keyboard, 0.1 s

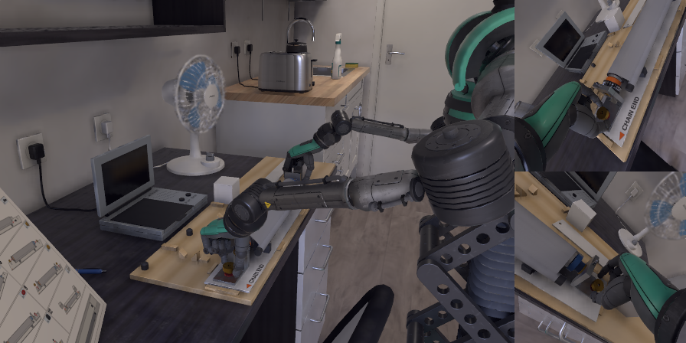R 119 465 1262, -9 99 4, -96 -10 26, 18, tips 14 24 124, 16 70 125, 7 45 64, -10 43 56, -22 42 51. L -54 466 771, -4 100 7, 54 8 -84, 19, tips 16 -24 125, 15 -71 125, 7 -45 63, -11 -43 56, -22 -42 51. Base. Camera 511, 0 33 94, 100 0 0

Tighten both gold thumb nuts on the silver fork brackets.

R> q5 middle 0 0 2 ring 0 -1 2 little 0 0 2 L> f1 q6 middle -1 0 1 ring 0 0 2 little 0 0 2
